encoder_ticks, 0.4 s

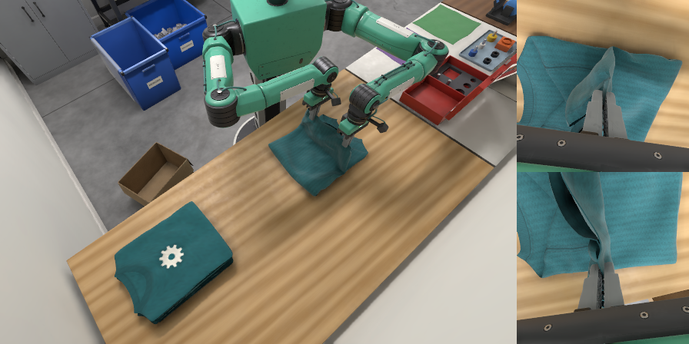R joints 99 13 -93 116 -83 93 80, 414 18 972, 5 -12 -99, 37 -92 13, 4. L joints 87 32 -80 102 89 -91 -88, 576 80 974, 5 -12 -99, 36 -92 13, 3. Torso joints 584. Base. Camera 1130 -369 1900, -51 10 -86, 30 95 -7
3177,2198,994,3369,1098,3107,2963,4,3038,2407,1135,3213,3058,1013,1046,3,584,0,0,2048

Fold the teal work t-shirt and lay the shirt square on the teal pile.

3184,2256,1016,3386,1115,3107,2926,4,3065,2352,1130,3160,3078,984,1052,0,581,0,0,2048
